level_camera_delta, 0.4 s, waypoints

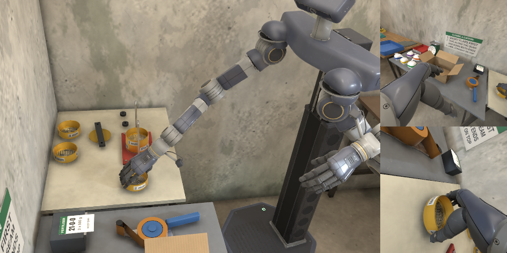R -150 1105 1133, -36 91 19, -64 -9 -77, 96, tips 15 -9 123, 21 105 124, 4 102 125, -13 99 122, -28 98 105. L 404 752 838, -64 71 29, 51 11 85, 96, tips 15 12 123, 21 -106 124, 4 -106 125, -13 -107 122, -28 -104 102. Base. Camera 1132, 4 59 81, 100 -7 0

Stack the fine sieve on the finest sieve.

R500493501500500500488t500532504i499476503m500488500r500496500l500498501 L500500500500500500500t500500500 B500500500
